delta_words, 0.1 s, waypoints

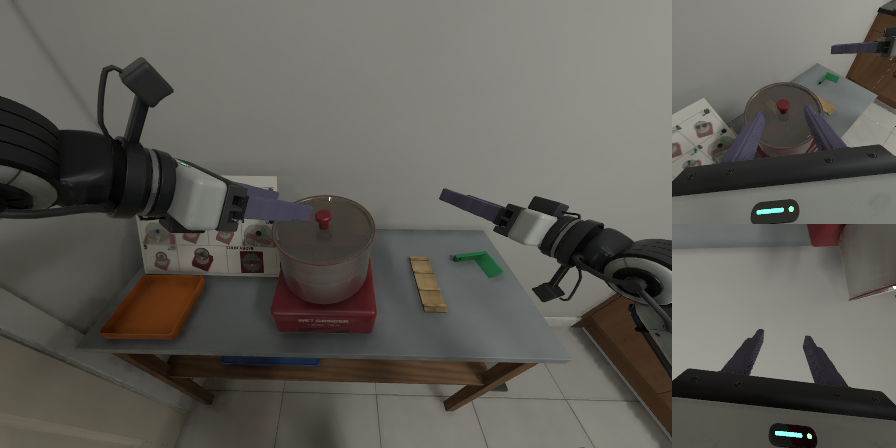R 258 271 385, -40 23 89, -87 -39 -29, 70. L -80 215 288, 54 59 60, 78 -9 -62, 70. Base. Camera 579, 0 66 75, 100 0 0

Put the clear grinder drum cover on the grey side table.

R left 7 down 4 away 2 tipnear 12 cw 2 tipleft 4 L right 28 down 30 away 16 ccw 12 tipleft 4 B500500500
